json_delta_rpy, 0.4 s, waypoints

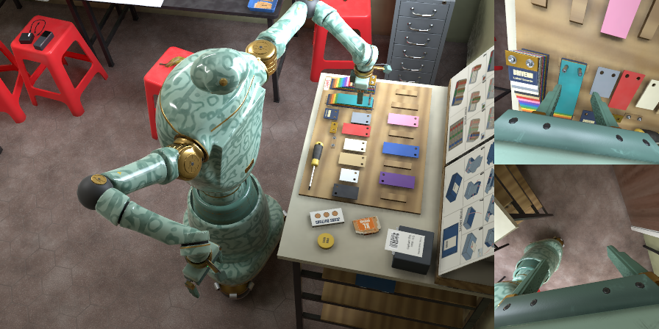R 317 -474 228, 0 0 -100, 0 -100 0, 110. L 370 473 79, 0 0 -100, 29 -96 0, 56. Base. Camera 871 -900 1701, -36 45 -82, 85 51 -9

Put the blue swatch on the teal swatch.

{"right": {"position": {"x": 0.5, "y": -0.1, "z": -0.3}}, "left": {"position": {"x": 145.7, "y": -76.4, "z": -5.4}, "rotation": {"roll": 0.0, "pitch": 0.2, "yaw": 0.0}}, "base": {"forward": 0.0, "left": -0.1, "turn_left": 0.0}}
